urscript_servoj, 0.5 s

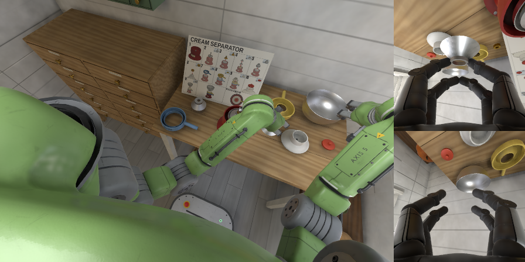R joints 15 -16 78 74 135 118 55, 576 -356 280, 59 -25 -76, 39 92 0, 47, tips 18 -31 146, 18 31 146, -18 31 147, -18 -31 147. L joints -36 -3 41 92 34 -104 -58, 528 -129 194, 55 -41 -73, 60 80 0, 27, tips 18 21 146, 18 -22 147, -18 -6 141, -18 6 141. Torso joints 662. Base. Camera 93 25 730, 44 19 -88, 40 -92 0
servoj([0.2655, -0.2751, 1.3575, 1.2905, 2.3591, 2.0611, 0.9683]) # right
rq_move(161) # right
set_thumb([0.018, -0.031, 0.146]) # right
set_index([0.018, 0.031, 0.146]) # right
set_middle([-0.018, 0.031, 0.147]) # right
set_ring([-0.018, -0.031, 0.147]) # right
servoj([-0.6237, -0.0565, 0.7185, 1.6026, 0.5868, -1.8187, -1.0148]) # left
rq_move(200) # left
set_thumb([0.018, 0.021, 0.146]) # left
set_index([0.018, -0.022, 0.147]) # left
set_middle([-0.018, -0.006, 0.141]) # left
set_ring([-0.018, 0.006, 0.141]) # left
set_torso([0.662])
set_base([0.000, 0.000, 0.0000])

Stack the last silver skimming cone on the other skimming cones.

servoj([0.2650, -0.2752, 1.3576, 1.2905, 2.3580, 2.0610, 0.9687]) # right
rq_move(160) # right
set_middle([-0.018, 0.031, 0.146]) # right
set_ring([-0.018, -0.031, 0.146]) # right
servoj([-0.4611, -0.1303, 0.8595, 1.6637, 0.6087, -2.0096, -0.8411]) # left
rq_move(230) # left
set_thumb([0.018, 0.007, 0.141]) # left
set_index([0.018, -0.002, 0.139]) # left
set_middle([-0.018, -0.002, 0.139]) # left
set_ring([-0.018, 0.002, 0.139]) # left
set_base([0.000, 0.000, 0.0002])
